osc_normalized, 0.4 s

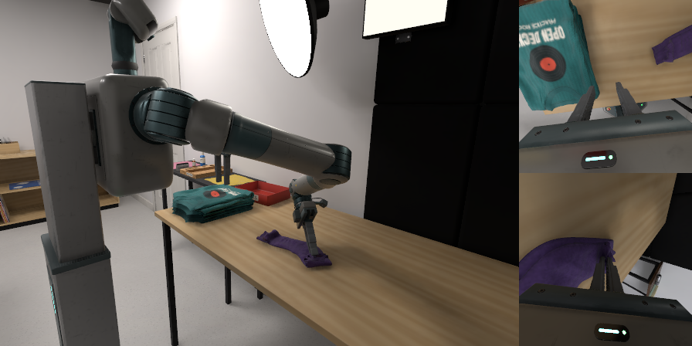R 513 -306 30, -40 -62 -67, -37 -56 74, 5. L 465 161 198, 0 0 -100, 0 -100 0, 51. Base. Camera -214 -867 512, 64 74 -22, 76 -65 0

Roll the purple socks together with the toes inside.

[0.020, 0.019, 0.025, 0.180, -0.105, 0.001, 0.63, 0.000, 0.000, 0.000, 0.000, 0.000, 0.000, 0.21, 0.000, 0.000, 0.000]
